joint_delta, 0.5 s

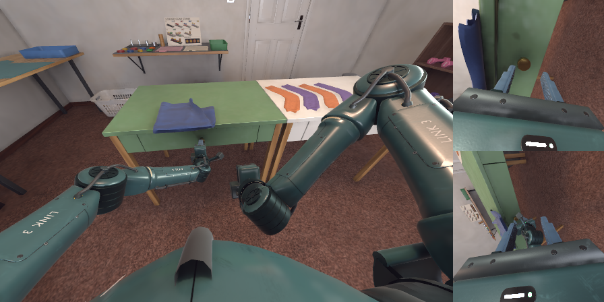R joints 100 24 -124 142 -152 95 38, 385 -98 175, 79 -1 -61, -61 0 -79, 50. L joints 67 3 -114 54 -11 -54 30, 687 27 50, 97 -1 -25, -25 0 -97, 54. Torso joints 201. Base. Head -9 43. Camera 111 -12 552, 72 -11 -68, -15 -99 0

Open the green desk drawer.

L495480504446499535502500 B500500500
